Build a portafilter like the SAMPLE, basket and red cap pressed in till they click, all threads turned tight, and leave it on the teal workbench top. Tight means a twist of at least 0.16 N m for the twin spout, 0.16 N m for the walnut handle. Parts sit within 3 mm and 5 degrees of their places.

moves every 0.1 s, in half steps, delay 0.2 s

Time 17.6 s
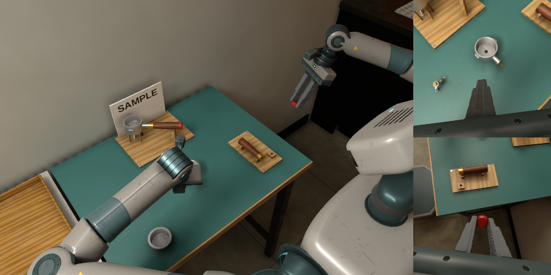C547 R579708486465593491467497594025e678663457 L477724408498591541600500506000e423674317

L488466464500504500540
L478476438500506500540
L466496414500510500540
L458516392500512500540
L453528383500514500540
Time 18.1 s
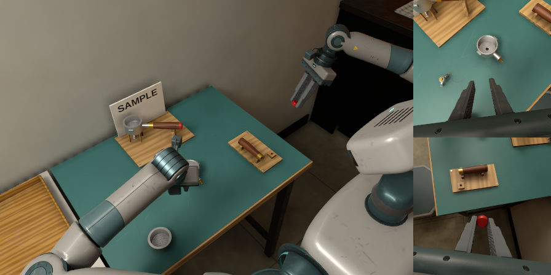C547 R579708486465593491467497594025e678663457 L475719403498591541600500504034e422671312

L455534384500512500524
L460534393498512499500e507486354
L467528410498510499500
L474522427498508499500
L482516449
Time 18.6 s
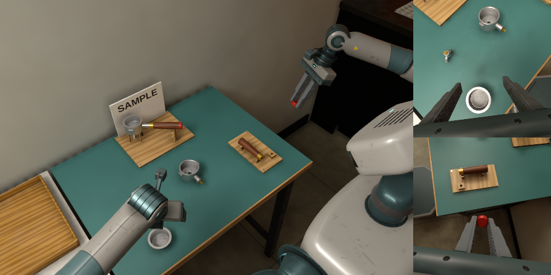C547 R579707485465593491467497594025e678663457 L466725379502591541600500494096e420671282

L486510466500504500500
L492504481
hold
hold
hold
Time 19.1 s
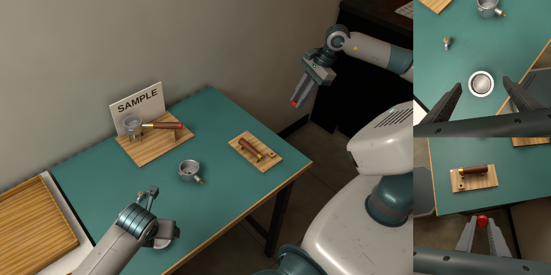C547 R579707485465593491467497594025e678663457 L462728370504591541600500491096e423668267

L499504502500496500500
L499510504500492500500
L497524507500488500500
L495536509500486500500
L495544506500488500500
L497544503
